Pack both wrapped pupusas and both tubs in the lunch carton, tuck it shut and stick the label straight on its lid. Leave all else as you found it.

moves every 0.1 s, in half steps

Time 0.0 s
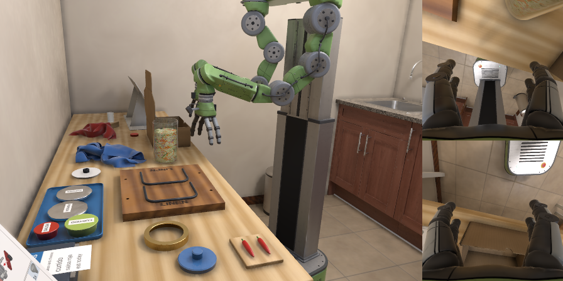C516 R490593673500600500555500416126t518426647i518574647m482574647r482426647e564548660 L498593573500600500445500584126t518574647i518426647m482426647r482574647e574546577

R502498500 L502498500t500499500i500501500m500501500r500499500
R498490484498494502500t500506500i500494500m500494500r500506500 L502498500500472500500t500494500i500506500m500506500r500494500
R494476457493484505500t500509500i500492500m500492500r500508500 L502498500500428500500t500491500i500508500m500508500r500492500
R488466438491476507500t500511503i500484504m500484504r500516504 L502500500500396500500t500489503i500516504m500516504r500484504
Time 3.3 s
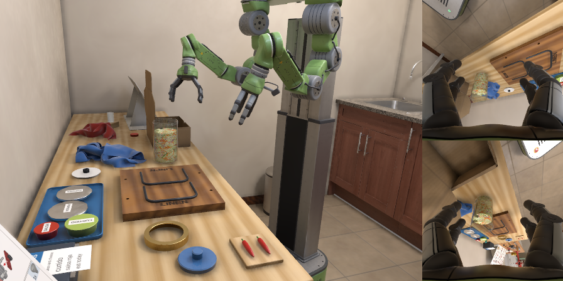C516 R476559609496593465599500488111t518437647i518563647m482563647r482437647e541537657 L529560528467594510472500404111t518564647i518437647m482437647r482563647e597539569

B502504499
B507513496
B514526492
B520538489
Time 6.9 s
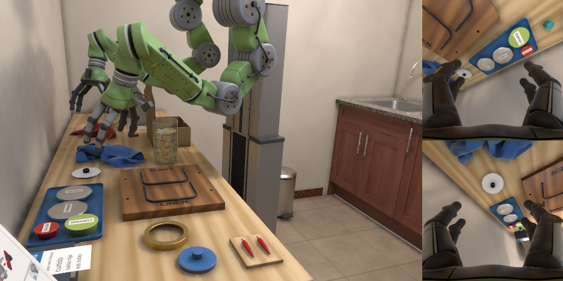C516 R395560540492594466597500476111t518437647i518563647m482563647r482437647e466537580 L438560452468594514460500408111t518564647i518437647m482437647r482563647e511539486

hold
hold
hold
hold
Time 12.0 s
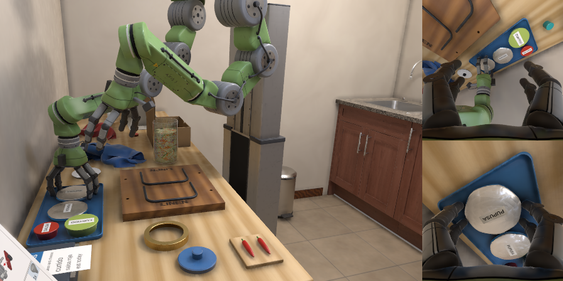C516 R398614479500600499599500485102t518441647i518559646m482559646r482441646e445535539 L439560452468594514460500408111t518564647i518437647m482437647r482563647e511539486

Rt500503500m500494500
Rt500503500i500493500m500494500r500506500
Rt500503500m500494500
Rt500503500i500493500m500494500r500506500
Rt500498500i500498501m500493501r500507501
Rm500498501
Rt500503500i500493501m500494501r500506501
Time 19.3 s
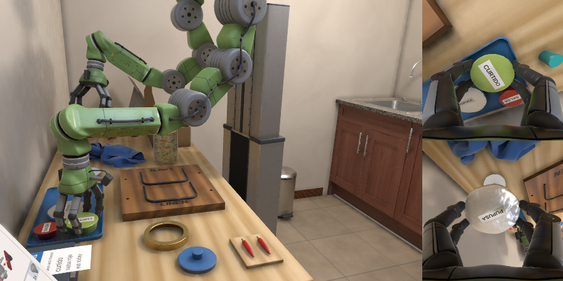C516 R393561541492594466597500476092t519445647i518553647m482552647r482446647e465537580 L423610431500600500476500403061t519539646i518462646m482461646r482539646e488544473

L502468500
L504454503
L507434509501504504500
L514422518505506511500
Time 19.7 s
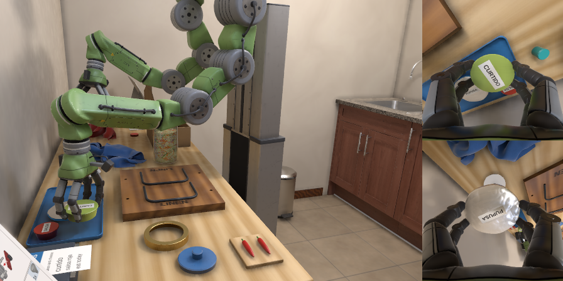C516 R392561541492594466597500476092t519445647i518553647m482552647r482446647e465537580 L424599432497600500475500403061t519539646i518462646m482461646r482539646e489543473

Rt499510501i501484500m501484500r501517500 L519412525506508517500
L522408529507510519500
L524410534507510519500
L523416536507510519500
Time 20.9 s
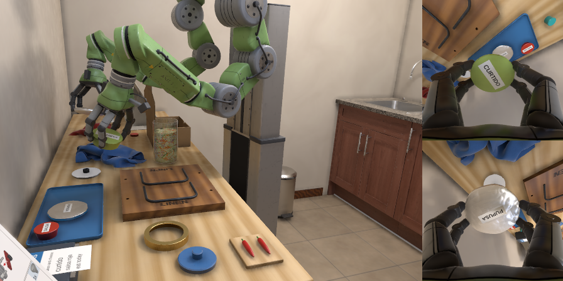C516 R393561541492594466597500476092t518445647i518553647m482552647r482446647e464537580 L436561453468594514460500408061t519539646i518462646m482461646r482539646e509540485

hold
hold
B498500500
B491502500
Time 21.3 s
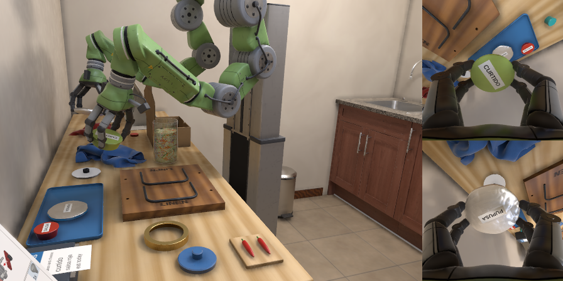C516 R393561541492594466597500476092t518445647i518553647m482552647r482446647e465537580 L436561453468594514460500408061t519539646i518462646m482461646r482539646e510540485

B480503500
B469505500
B459507500
B450509501
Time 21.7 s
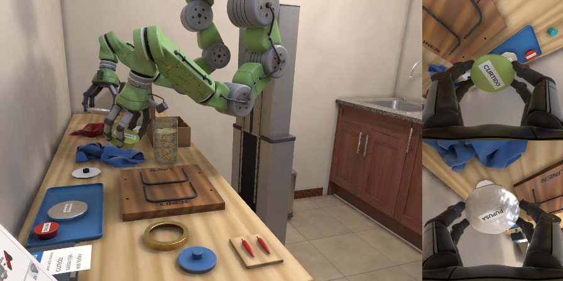C516 R406561545492594466597500476092t518445647i518553647m482552647r482446647e476537583 L449561457468594514460500408061t519539646i518462646m482461646r482539646e521540489

B443509501
B438510501
B434511500
B431512500
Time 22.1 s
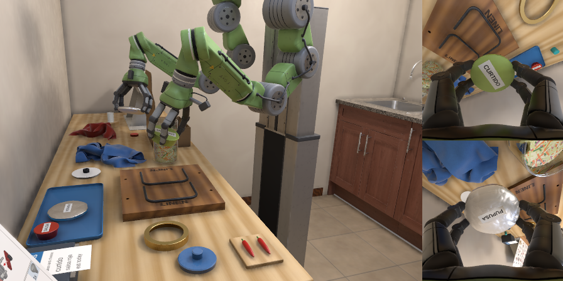C516 R432561553492594466597500476092t518445647i518553647m482552647r482446647e500537590 L475561465468594514460500408061t519539646i518462646m482461646r482539646e546540496

B431512500
B433511501
B435510501
B439510501
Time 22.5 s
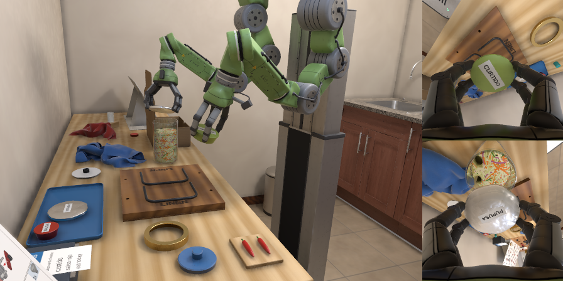C516 R460561561492594466597500477092t518445647i518553647m482552647r482446647e528537599 L503561473468594514460500408061t519539646i518462646m482461646r482539646e573540504

B446509500
B455508500
B463506500
B473505500
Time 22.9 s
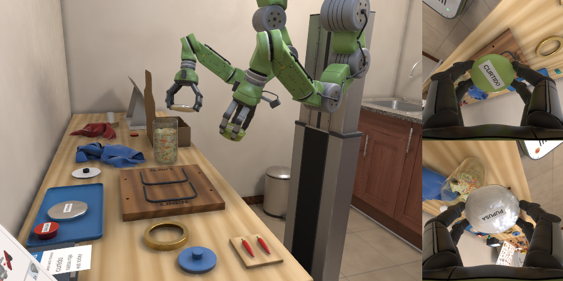C516 R478561566491593465597500477092t518445647i518553647m482552647r482446647e547537605 L521560479467593514460500408061t519539646i518462646m482461646r482539646e592540510

B484503500
B494500500
B499495499
B499487498
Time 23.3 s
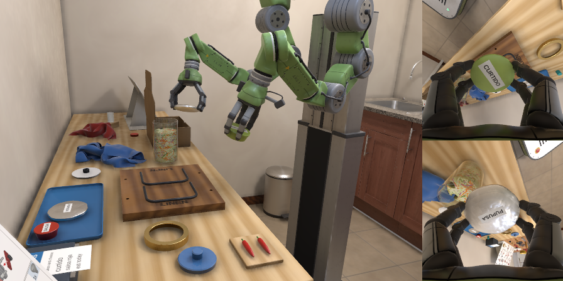C516 R479561568491594466597500476092t518445647i518553647m482552647r482446647e551537607 L522561480467594514460500408061t519539646i518462646m482461646r482539646e596540512

B497479496
B495471494
B494464492
B493458491
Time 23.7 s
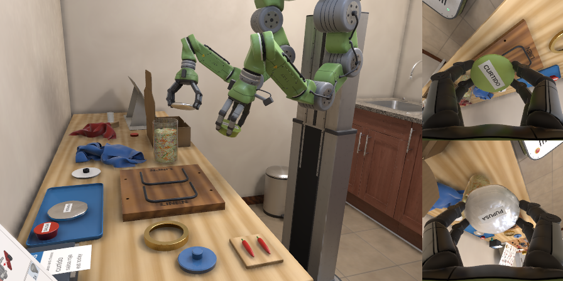C516 R475561583491594466597500475092t518445647i518553647m482552647r482446647e548537618 L517561494468594515458500409061t519539646i518462646m482461646r482539646e592540523

B492452490
B492447489
B491442488
B490438487
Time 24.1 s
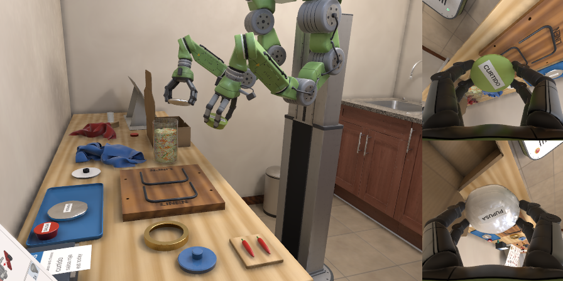C516 R468561608490594466596500472092t518445647i518553647m482552647r482446647e543537641 L507561519468594516455500410061t519539646i518462646m482461646r482539646e583540544

B490436487
B490435486
B489434486
B489434486
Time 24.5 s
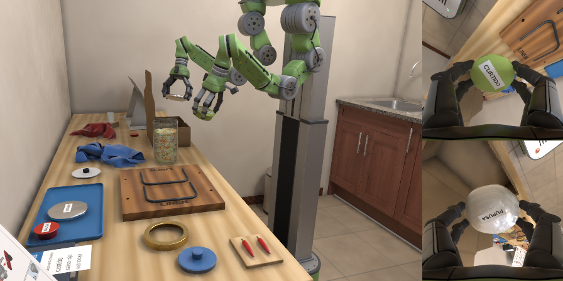C516 R462561641489593466595500468092t518445647i518553647m482552647r482446647e537537670 L497561550469594517452500412061t519539646i518462646m482461646r482539646e574540571

B489435487
B490438487
B491442488
B492446488
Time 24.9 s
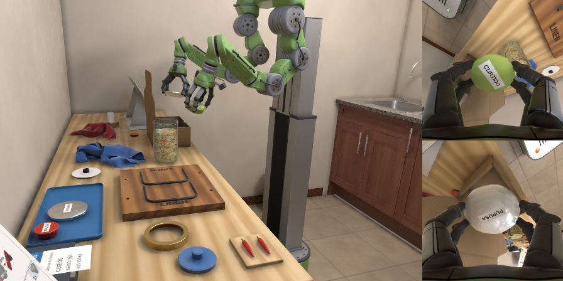C516 R456561671487593467593500464092t518445647i518553647m482552647r482446647e533537697 L488561579470594518449500414061t519539646i518462646m482461646r482539646e566540598

B492451490
B493457491
B494464492
B495471494
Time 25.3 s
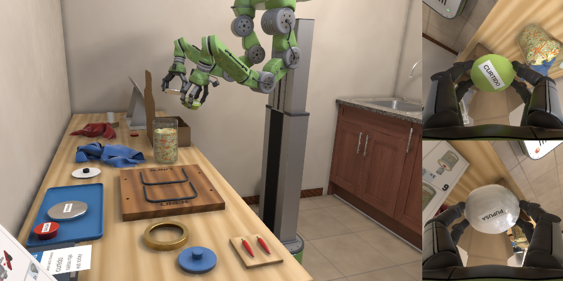C516 R454561692487593467592500462092t518445647i518553647m482552647r482446647e531537717 L483561599470594518446500416061t519539646i518462646m482461646r482539646e561540617

B497479496
B498487497
hold
hold
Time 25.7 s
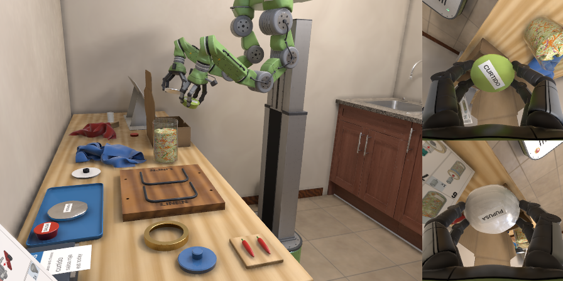C516 R453561697486593467592500461092t518445647i518553647m482552647r482446647e530537724 L482561604470594519446500416061t519539646i518462646m482461646r482539646e560540623

hold
hold
hold
hold
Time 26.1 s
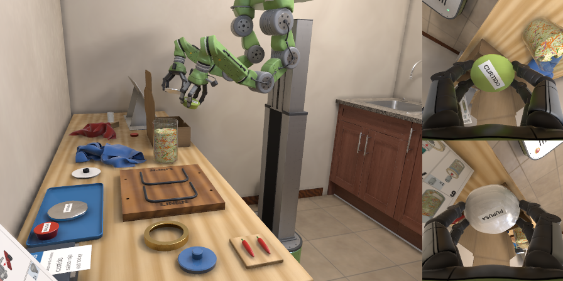C516 R453561696486594467592500461092t518445647i518553647m482552647r482446647e530537724 L482561603470594519446500416061t519539646i518462646m482461646r482539646e560540623

R495516463508490497500
R489536420519480497500
R486548395525474495500
R487550393525474495500
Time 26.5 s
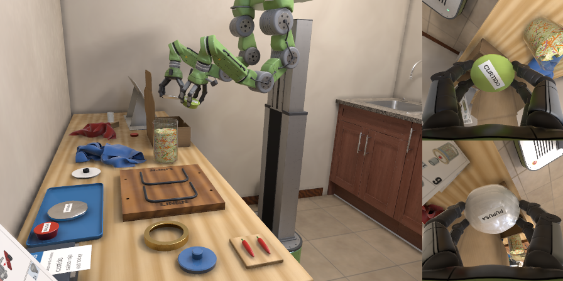C516 R451569681493597479597501475092t518445647i518553647m482552647r482446647e524538719 L482561604470594519446500416061t519539646i518462646m482461646r482539646e560540623

R487548393525474495500
R488548397523474497500
R489552404523474497500
R492556412521476497500
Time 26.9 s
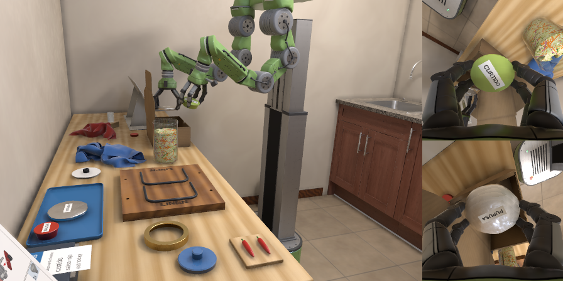C516 R448580661500600496600500493092t518445647i518553647m482552647r482446647e513537706 L482561603470594519446500416061t519539646i518462646m482461646r482539646e560540623

R494560439514484498500
R498566469
R501572492500498502500
R502576500
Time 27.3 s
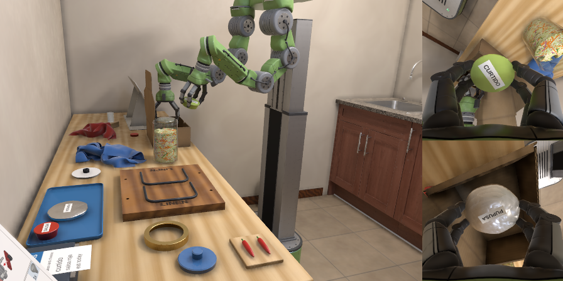C516 R447595654501600500600499498092t518445647i518553647m482552647r482446647e509538699 L482561603470594519446500416061t519539646i518462646m482461646r482539646e560540623

R501576504
R503576505
R502562502
R502548502
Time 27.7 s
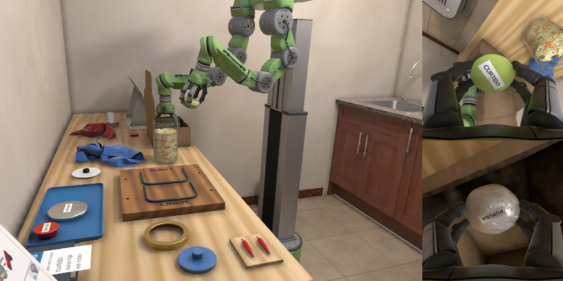C516 R447609654501600500600499499092t518445647i518553647m482552647r482446647e509541699 L482561603470594519446500416061t519539646i518462646m482461646r482539646e560540623

R502530502
R504522503
hold
hold
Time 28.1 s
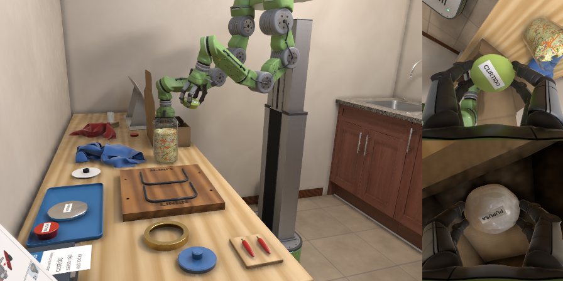C516 R447613654500600500600500498092t518445647i518553647m482552647r482446647e509542699 L482561603470594519446500416061t519539646i518462646m482461646r482539646e560540623

hold
R502498502
R502500502t500508500i500488500m500488500r500513500
Rt500503500i500496500m500496500r500504500
Rt500499500i500501500m500501500r500499500
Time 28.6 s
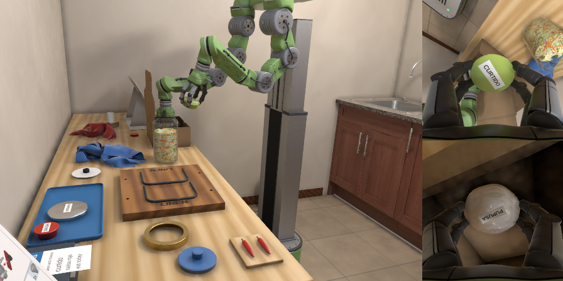C516 R447613655500600500600500498094t518444647i518554646m482553646r482445646e509542700 L482561603470594519446500416061t519539646i518462646m482461646r482539646e560540623

Rt500499500i500501500m500501500r500499500
Rt500498500i500502500m500502500r500498500
Rt500498500i500502500m500502500r500498500 Li501512499m501512499r501488499
Rt500495500i500505500m500506500r500495500
Ri500505500m500506500
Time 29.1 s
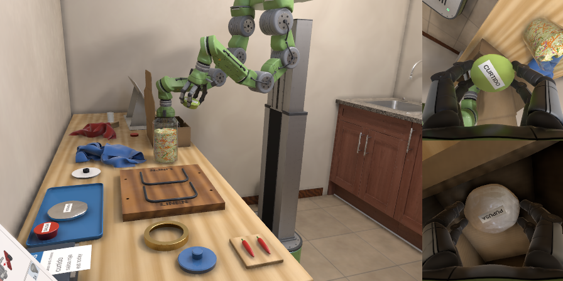C516 R447613655500600500600500498102t518440647i518558647m482558647r482441646e509542700 L482561603470594519446500416061t519539647i518462647m482461646r482539646e560540623

Rt500498500
Li501512498m501513498r501488498
Li501512498m501513498r501488498
Li501512498m501513499r501488499
R502494502 L497500506498502500500
R502476502 L474516527493510493500
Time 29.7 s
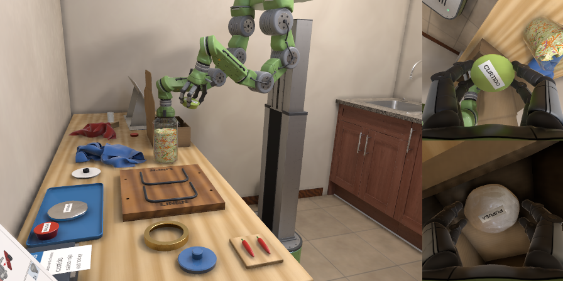C516 R447612655500600500600500498106t518439647i518560647m482560647r482439646e509542700 L481561604471594518445499417061t519539647i518462647m482461647r482539647e560540623

R502450500 L449534549486520486500
R500420500 L435548564482526481500i501512498m501512498r501488498
R499398504t500498500i500503500m500503500r500498500 L432550565482526481500i501512498m501513498r501488498
R502392512500502500500r500497500 L434550566484526484500i501512498m501513498r501488498
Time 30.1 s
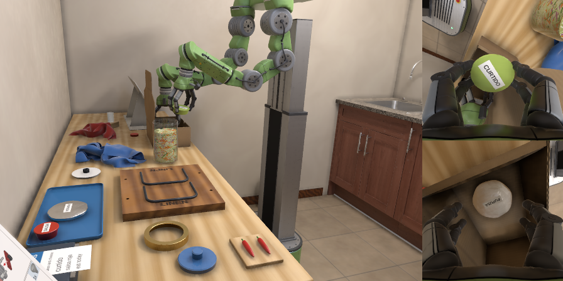C516 R447595655499600499600501498108t518438647i518562647m482562647r482438646e510540700 L468572616487599511431499428061t519539647i518462646m482461647r482539646e548538624

R505396523496504499500e499482510 L437550564484528484500i501512499m501512499r501488499
R511412552490512501500 L441552560482526483500i501512499m501512499r501488499
R515428581482520501500 L448554555484524486500i501512499m501512499r501488499
R517440599477524503500 L465560537489516492500i501512498m501513498r501488499
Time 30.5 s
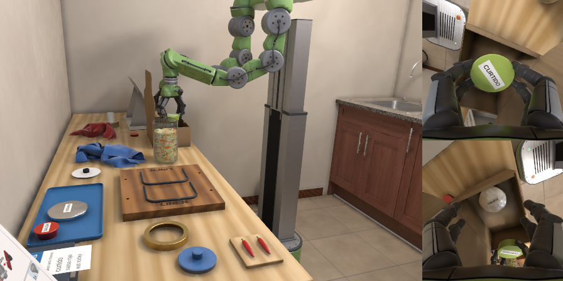C516 R449578666497599489599502488110t518437647i518563647m482563647r482437646e514539707 L456584627501600501419501442061t519539647i518462647m482461647r482539646e533536629

R518442603477526503500 L483564520
R518444603477526503500 L497568508i501512498m501513498r501488499
R518442601477526503500 L502570500i501512498m501512498r501487498
R518442599477524503500 L505572497i501512498m501512498r501487498
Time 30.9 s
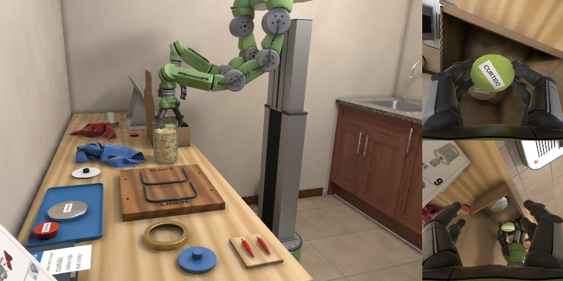C516 R452566687490596474595502469110t518437647i518563647m482563647r482437646e525539719 L455598629501600499418501443061t519539647i518462646m482461646r482539646e531539630

R517448593479522503500 L505570497i501512498m501512498r501487498
R512468560488516500500 L502556498i501512499m501512499r501488499
L502542498i501512499m501512499r501488499
R502498502 L500526498i501512499m501512499r501488499
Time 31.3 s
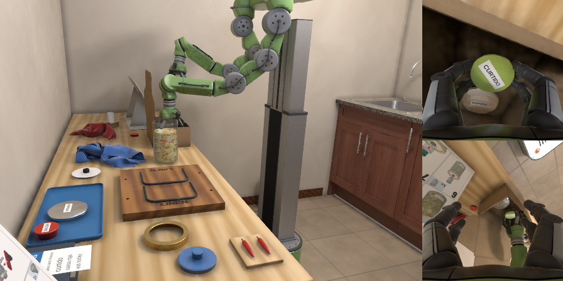C516 R454560697486594468592500461110t518437647i518563647m482563647r482437646e531537724 L455609629501600500418500443061t519539647i518462647m482461647r482539647e532542630

R500498498500500500500 L500518498i501512498m501513498r501488498
Li501512498m501513498r501488498
L504502501i501512498m501513498r501488498
Li501512499m501512499r501488499
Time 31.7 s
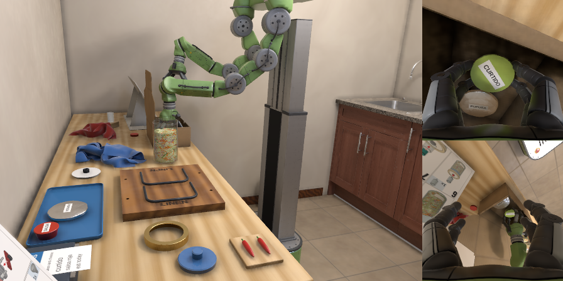C516 R453560697486594467592500461110t518437647i518563647m482563647r482437646e531537724 L455611628500600500418500443061t519539647i518462647m482461646r482539646e532543630

L504498501i501512499m501512499r501488499
Li501512499m501512499r501488499
R502500500 Li501512498m501513498r501488499
L500498498i501512498m501513498r501488499
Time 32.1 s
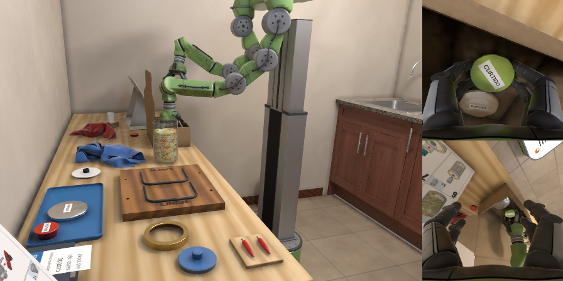C516 R453561697486594467592500461110t518437647i518563647m482563647r482437646e531537724 L455611628500600500418500443061t519539647i518462647m482461646r482539647e532543630

Li501512498m501513498r501488499
L502496498i501512498m501512498r501488498
Li501512498m501512498r501488498
Li501512498m501512498r501488498
Li501512499m501512499r501488499
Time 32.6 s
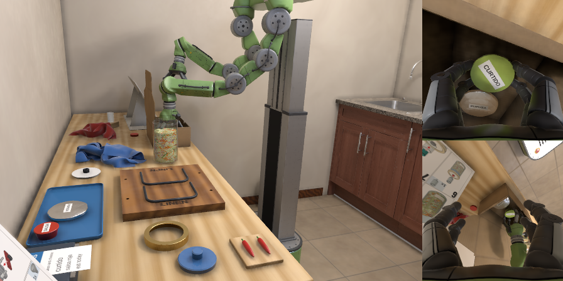C516 R453560697486594467592500461110t518437647i518563647m482563647r482437646e531537724 L455611628500600500418500443061t519539647i518462647m482461646r482539646e532543630

L502500500t500495500i501506500m501506500r501494500
Lt500501500i500501500m500500501r500500501
Li500499500m500499500r500501500
Lt500501500i500499500m500499500r500501500
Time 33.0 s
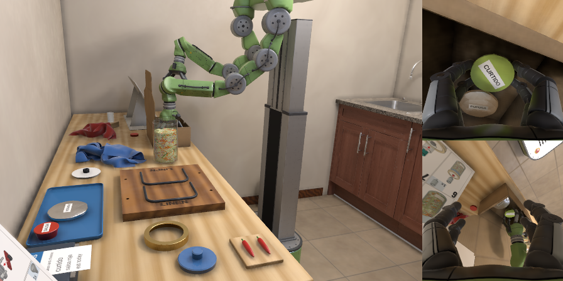C516 R453561697486594467592500461110t518437647i518563647m482563647r482437646e531537724 L455611628500600500418500443065t519541647i518460647m482459647r482541647e532543630

Lt500502500i500498500m500498500r500501500
Lt500503500i500498500m500498500r500502500
Lt500507500i500491500m500493500r500508500
Lt500505500i500492500r500508500
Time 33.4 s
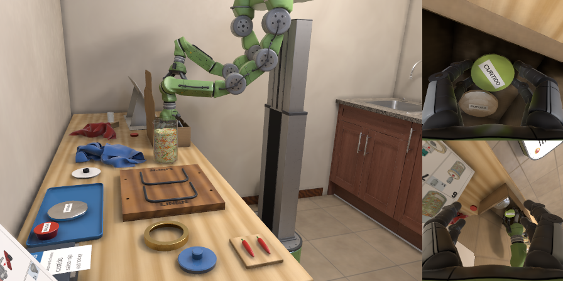C516 R453560697486594467592500461110t518437647i518563647m482563647r482437646e531537724 L455611628500600500418500443076t519547647i518455647m482455647r482546647e532543630

Li500495500r500505500
Lr500501500
L502488498
L502470498
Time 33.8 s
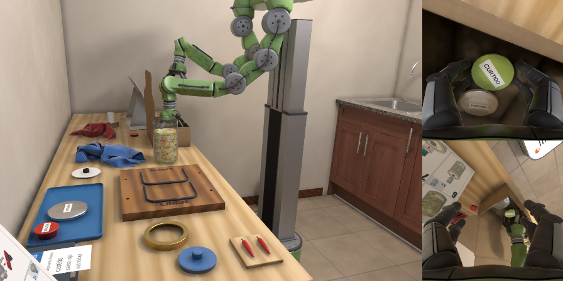C516 R453561697486594467592500461110t518437647i518563647m482563647r482437646e531537724 L455610628500600500418500443080t519548647i518452647m482452647r482549647e532543630

L502444500
L502418500
L504402499t500494500i500505500m500505500r500495500
L509398493t500489500i500510500m500511500r500490500
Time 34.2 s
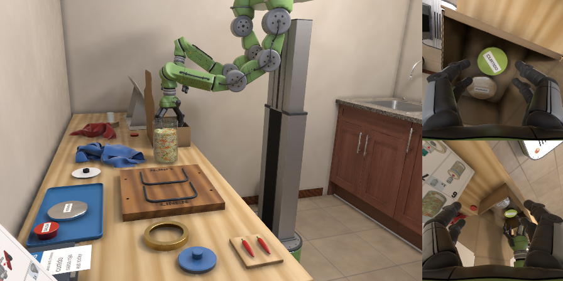C516 R453560697486594467592500461110t518437647i518563647m482563647r482437646e531537724 L455593628499600500418499443074t519544647i518454647m482454647r482546647e532540630

L523406483506494503500i500510500r500489500
L541420465511484510500t500497499i500506499m500506499r500495499
L557434449516476514500t500499500i500501500m500501500
L569440441518474517500t500499500i500502500m500502500r500498500
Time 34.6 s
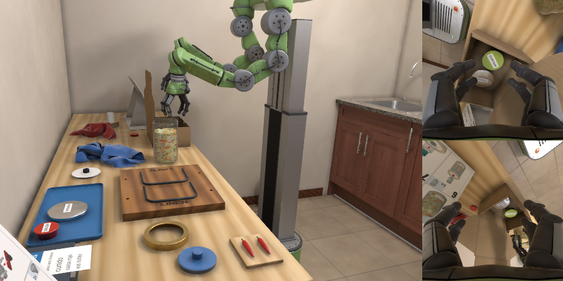C516 R453561697486594467592500461110t518437647i518563647m482563647r482437646e531537724 L464577621490599508426498433060t519538646i518462647m482462647r482539646e540539627

L571442439518474517500t500494499i500507499m500507499r500492499
L571442441516474514500t500499500i500502500m500502500r500498500
L569444441516472514500i500499500m500499500
L569444441518472517500
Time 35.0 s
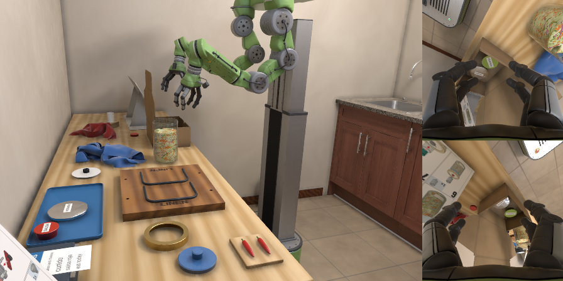C516 R454560697486594467592500461110t518437647i518563647m482563647r482437646e531537724 L477564608475596516441498420056t519536646i518464647m482465646r482536646e554540624

L553456455514480512500
L529476478507490505500t500501500
hold
hold
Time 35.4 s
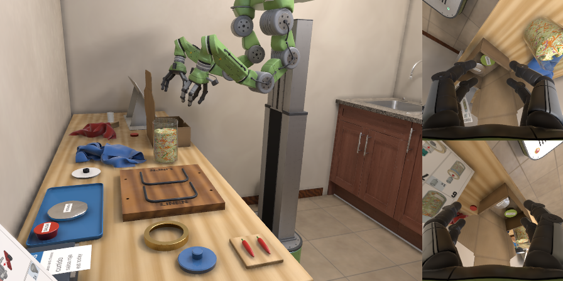C516 R454560697486594467592500461110t518437647i518563647m482563647r482437646e530537724 L482560604470593519446500416057t519537646i518463646m482464646r482536646e560540623

L500500500
hold
hold
B500504500
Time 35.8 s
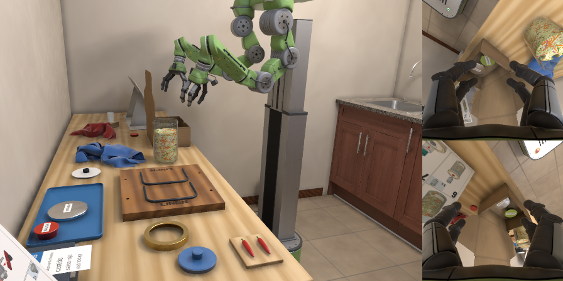C516 R453560697486594467592500461110t518437647i518563647m482563647r482437646e531537724 L482560604470594519446500416057t519537646i518463646m482464646r482536646e560540623

B501510500
B502518500
B502526499
B502533499
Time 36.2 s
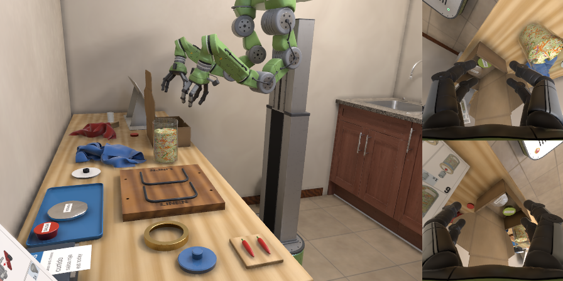C516 R455561690486593467592500461110t518437647i518563647m482563647r482437646e532537717 L484560597471594519446500416057t519537646i518463646m482464646r482536646e561540616

B503540499
B504546499
B504551499
B505555499
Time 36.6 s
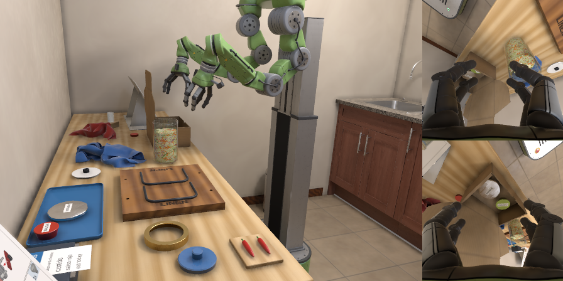C516 R460560671486594467592500461110t518437647i518563647m482563647r482437646e536537699 L488560577470594519446500416057t519537646i518463646m482464646r482536646e565540598

B505560499
B505563499
B505565499
B506566499
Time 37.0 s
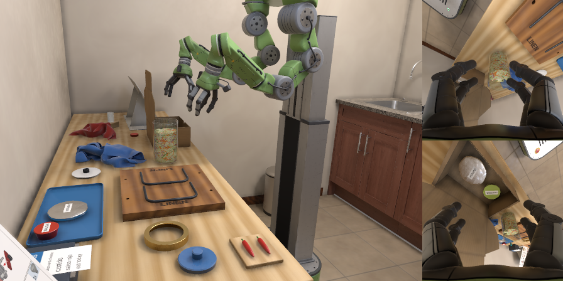C516 R465561645486594467592500460110t518437647i518563647m482563647r482437646e542537674 L494560551471594519446500416057t519537646i518463646m482464646r482536646e570540573

B506567499
B505566499
B505566499
B505563499
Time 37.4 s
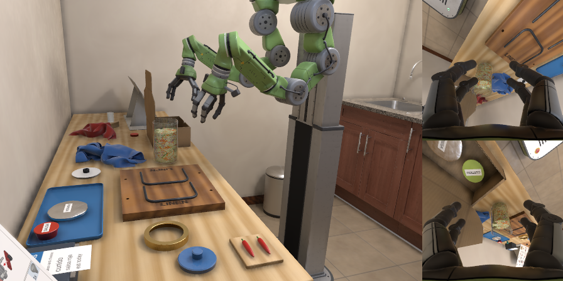C516 R471560618486594468592500460110t518437647i518563647m482563647r482437646e548537647 L499560524471594519445500416057t519537646i518463646m482464646r482536646e576540546

B505559499
B505555499
B504551499
B504546499
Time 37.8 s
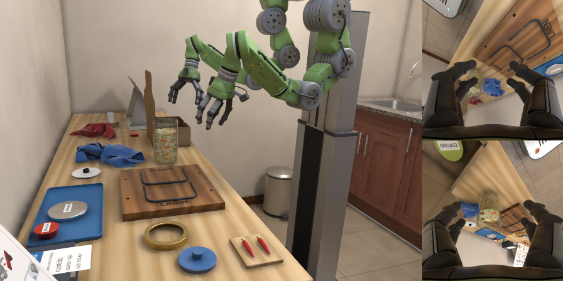C516 R476560596486594468592500460110t518437647i518563647m482563647r482437646e553537624 L504560502471594520445500416057t519537646i518463646m482464646r482536646e581540523

B503539499
B503532499
B502526499
B501519500
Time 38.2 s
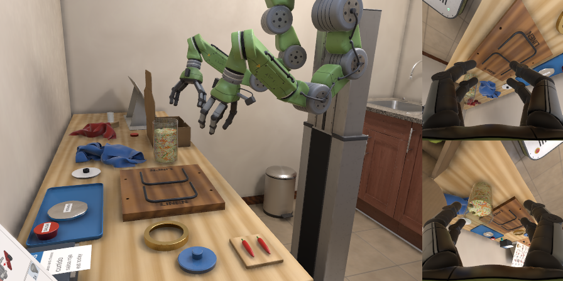C516 R479560583486594468591500459110t518437647i518563647m482563647r482437646e556537610 L506560490471594520445500417057t519537646i518463646m482464646r482536646e584540509

B500511500
B501504500
B506503500
B513507500
